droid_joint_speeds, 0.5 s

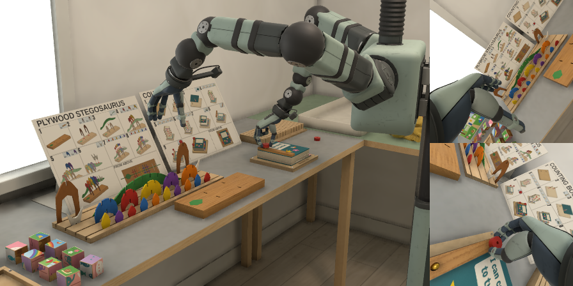R joints 118 21 -16 105 -30 15 -44, 493 -307 71, -2 1 -100, 95 32 -1, 19, tips 12 21 104, 20 53 105, 5 52 105, -8 34 49. L joints 148 61 37 92 50 -22 -79, 530 371 325, 0 1 -100, -91 41 1, 81, tips 13 10 103, 18 -89 104, 3 -89 105, -11 -90 102. Torso joints 748. Base. Camera -111 1612 694, 37 -88 -30, -92 -39 0

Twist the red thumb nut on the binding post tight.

[-0.02, -0.42, 0.63, 0.17, 1.83, 0.26, 2.53, 0.95, 0.000, 0.000, 0.000, 0.000, 0.000, 0.000, 0.000, 0.000, 0.000, 0.000, 0.001, -0.003, 0.00, 0.00, 0.00, 0.00, 0.00, 0.00, 0.00, 0.00, 0.000, 0.000, 0.000, 0.000, 0.000, 0.000, 0.000, 0.000, 0.000, 0.000, 0.000, 0.000, 0.000, 0.000, 0.000, 0.000]
